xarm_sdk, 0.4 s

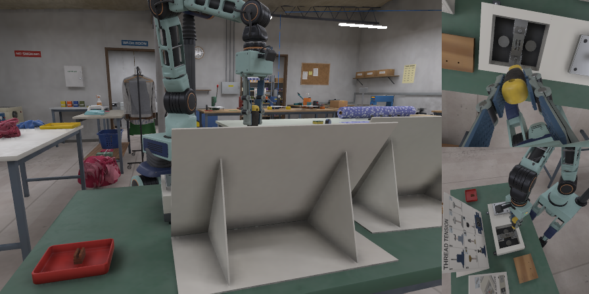R 451 -39 248, 0 0 -100, -9 -100 0, 30. Base. Camera 960 -654 318, -71 68 -20, 69 72 0
arm.set_servo_cartesian([451.0, -39.4, 247.9, 179.8, 0.0, -5.4])
arm.set_gripper_position(187)
base.move(0.0, 0.0, 0.0)

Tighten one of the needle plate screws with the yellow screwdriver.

arm.set_servo_cartesian([449.8, -37.9, 247.3, 179.8, 0.3, 50.4])
arm.set_gripper_position(8)
base.move(-0.1, 0.0, 0.0)
